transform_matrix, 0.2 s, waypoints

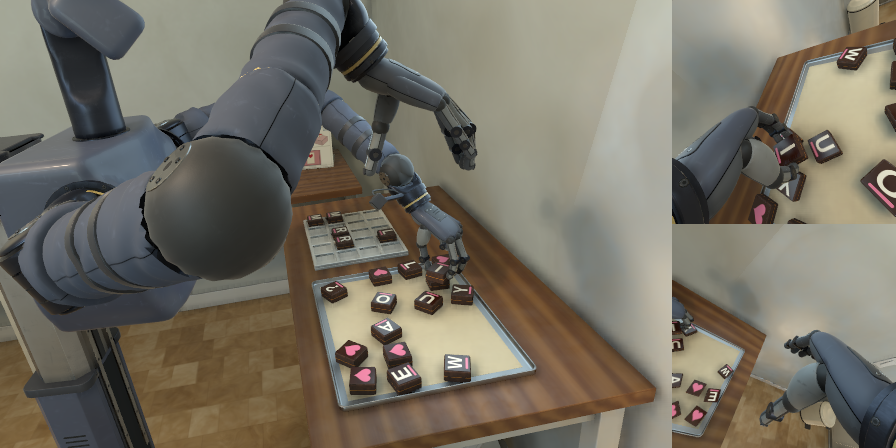R 489 -143 407, 0 0 -100, 100 0 0, 96, tips 15 -12 123, 21 106 124, 4 106 125, -13 107 122, -28 104 102. L 587 149 76, 0 0 -100, -75 66 0, 38, tips 15 -20 124, 24 -73 125, 7 -73 125, -10 -41 61, -22 -40 55. Camera 374 -742 601, 1 91 -41, 99 -5 -10
right matrix: 0.000 1.000 -0.001 0.489 1.000 0.000 0.002 -0.143 0.002 -0.001 -1.000 0.407; gripper: 0.096; thumb: 0.015 -0.012 0.123; index: 0.021 0.106 0.124; middle: 0.004 0.106 0.125; ring: -0.013 0.107 0.122; little: -0.028 0.104 0.102
left matrix: -0.657 -0.754 0.000 0.587 -0.754 0.657 0.000 0.149 0.001 0.000 -1.000 0.076; gripper: 0.038; thumb: 0.015 -0.020 0.124; index: 0.024 -0.073 0.125; middle: 0.007 -0.073 0.125; ring: -0.010 -0.041 0.061; little: -0.022 -0.040 0.055

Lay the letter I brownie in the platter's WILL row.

right matrix: 0.000 1.000 -0.001 0.489 1.000 0.000 0.000 -0.141 0.000 -0.001 -1.000 0.408
left matrix: -0.455 -0.891 -0.009 0.579 -0.891 0.455 -0.003 0.190 0.006 0.007 -1.000 0.076; gripper: 0.023; thumb: 0.015 -0.023 0.123; index: 0.024 -0.071 0.125; middle: 0.007 -0.071 0.124
